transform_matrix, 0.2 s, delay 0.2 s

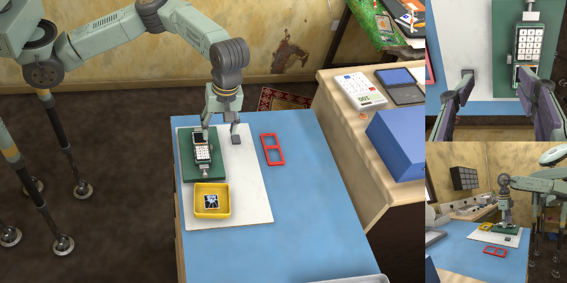R 754 -157 88, 0 0 -100, -98 -22 0, 63. Camera 738 -823 853, 0 63 -78, 99 9 7
matrix: 0.220 -0.975 -0.004 0.754 -0.975 -0.220 -0.004 -0.157 0.003 0.004 -1.000 0.088; gripper: 0.063

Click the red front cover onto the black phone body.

matrix: 0.220 -0.976 0.002 0.848 -0.976 -0.220 -0.002 -0.145 0.003 -0.002 -1.000 0.077
